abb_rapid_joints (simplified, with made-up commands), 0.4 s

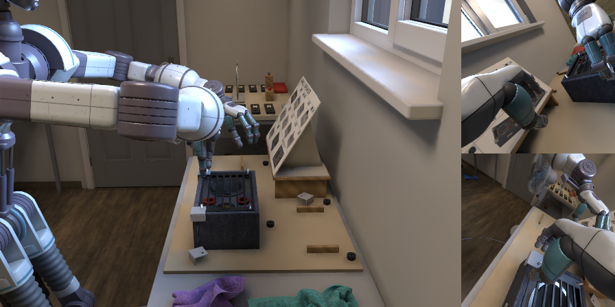R joints 101 21 -107 103 95 -37 -10, 535 180 1001, -4 -1 -100, 2 100 -1, 57, tips 21 20 153, 33 97 154, 9 97 154. L joints 58 74 -62 99 134 -27 -65, 680 356 1033, 32 -35 -88, -58 67 -47, 58, tips 22 -18 153, 34 -97 155, 9 -97 155. Torso joints 551. Base. Camera 657 -1186 1588, -2 93 -37, 100 1 -3
T_ROB_R: MoveAbsJ [100.8,20.7,-107.2,103.2,94.9,-37.5,-10.4], v10, fine, tool0;
T_ROB_R: g_MoveTo 57.0;
T_ROB_R: Set_thumb [21.5,19.7,152.5];
T_ROB_R: Set_index [33.5,97.1,154.3];
T_ROB_R: Set_middle [9.1,97.1,153.9];
T_ROB_L: MoveAbsJ [58.5,74.2,-62.0,99.1,133.8,-27.4,-65.1], v10, fine, tool0;
T_ROB_L: g_MoveTo 58.4;
T_ROB_L: Set_thumb [21.6,-18.4,153.4];
T_ROB_L: Set_index [33.9,-97.2,154.8];
T_ROB_L: Set_middle [9.5,-97.3,154.9];
Set_torso [551.4];
Set_base [0.0,0.0,0.0];

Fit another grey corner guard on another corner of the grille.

T_ROB_R: MoveAbsJ [100.8,21.0,-106.9,103.4,95.2,-37.5,-10.7], v10, fine, tool0;
T_ROB_R: g_MoveTo 65.0;
T_ROB_R: Set_thumb [20.8,12.5,153.2];
T_ROB_R: Set_middle [9.2,97.2,154.9];
T_ROB_L: MoveAbsJ [58.6,74.2,-62.0,99.1,133.7,-27.4,-65.0], v10, fine, tool0;
T_ROB_L: g_MoveTo 58.3;
T_ROB_L: Set_thumb [21.3,-18.0,153.4];
T_ROB_L: Set_index [34.0,-97.3,154.8];
Set_base [-0.1,-0.1,0.0];
